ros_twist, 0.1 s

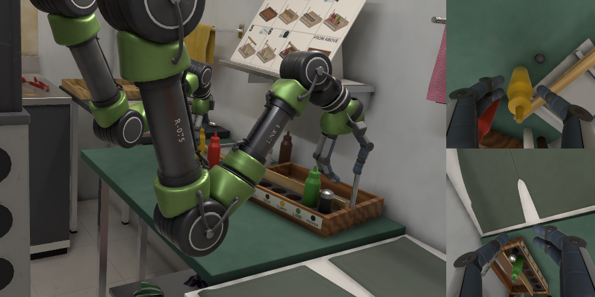R 532 -224 226, 24 -6 -97, -94 24 -25, 39, tips 0 -28 145, 12 27 146, -12 27 146. L 593 474 93, 0 -1 -100, 78 63 -1, 53, tips 0 36 145, 12 -34 146, -12 -34 146. Base. Camera -210 -881 532, 53 80 -28, 84 -53 10

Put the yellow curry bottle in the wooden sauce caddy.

right_twist: {linear: {x: 0.000, y: 0.000, z: 0.000}, angular: {x: 0.00, y: 0.00, z: 0.00}}
right_gripper: {position: 0.039}
right_thumb: {thumb_x: 0.000, thumb_y: 0.000, thumb_z: 0.000}
right_index: {index_x: 0.000, index_y: 0.000, index_z: 0.000}
right_middle: {middle_x: 0.000, middle_y: 0.000, middle_z: 0.000}
left_twist: {linear: {x: 0.000, y: 0.000, z: 0.000}, angular: {x: 0.00, y: 0.00, z: 0.00}}
left_gripper: {position: 0.053}
left_thumb: {thumb_x: 0.000, thumb_y: 0.000, thumb_z: 0.000}
left_index: {index_x: 0.000, index_y: 0.000, index_z: 0.000}
left_middle: {middle_x: 0.000, middle_y: 0.000, middle_z: 0.000}
cmd_vel: {linear: {x: 0.000, y: 0.000}, angular: {z: 0.00}}
